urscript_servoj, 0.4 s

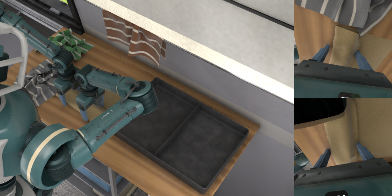R joints 95 14 -113 102 90 -68 -3, 392 -12 22, 0 0 -100, 100 -1 0, 82. L joints 100 30 -120 111 89 -63 -11, 398 107 24, 1 0 -100, 100 -1 1, 82. Torso joints 380. Base. Camera -255 -763 1290, 51 38 -78, 60 -80 0
servoj([1.6573, 0.2528, -1.9720, 1.7770, 1.5774, -1.1798, -0.0510]) # right
rq_move(65) # right
servoj([1.7527, 0.5165, -2.0983, 1.9376, 1.5579, -1.1031, -0.1950]) # left
rq_move(65) # left
set_torso([0.380])
set_base([0.000, 0.000, 0.0000])

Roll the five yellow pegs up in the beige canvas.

servoj([1.6465, 0.2505, -1.9782, 1.7725, 1.5651, -1.1724, -0.0485]) # right
servoj([1.7413, 0.5138, -2.1031, 1.9325, 1.5444, -1.0948, -0.1909]) # left
